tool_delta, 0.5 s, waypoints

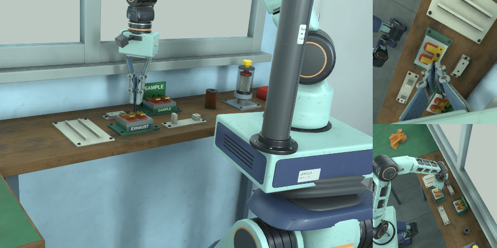R -110 367 1187, 0 100 0, -98 0 22, 4. Camera 454, 3 35 94, 100 -8 0

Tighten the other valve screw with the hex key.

R504496501499500637496
